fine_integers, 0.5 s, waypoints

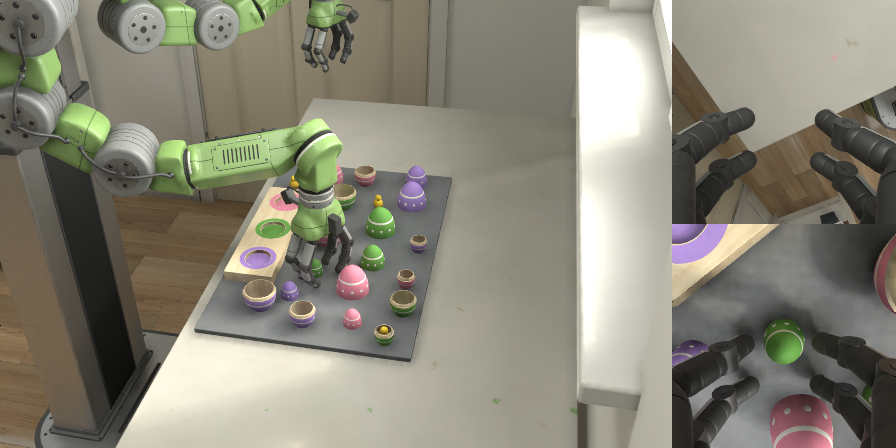R 472 -102 28, 0 0 -100, 54 84 0, 41, tips 18 -29 147, 18 28 146, -18 28 146, -18 -28 146. L 342 513 156, 1 0 -100, -49 -87 0, 43, tips 18 30 147, 18 -29 146, -18 -29 146, -18 29 146. Base. Camera 800 -1234 946, -21 79 -57, 97 23 -3
47179,-10221,2784,8850,30119,-29,4104,1842,-2879,14690,1842,2824,14637,-1842,2803,14645,-1842,-2799,14644,34160,51340,15583,-30387,7939,-87,4337,1842,2997,14675,1842,-2939,14649,-1842,-2940,14649,-1842,2940,14648,0,0,0

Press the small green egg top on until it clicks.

47151,-10225,2863,8999,30048,56,1350,1842,-1630,14648,1842,1684,14647,-1842,1493,14646,-1842,-1489,14645,34116,51376,15623,-30389,7940,-79,4391,1842,3023,14680,1842,-2975,14655,-1842,-2976,14655,-1842,2976,14655,-50,19,1
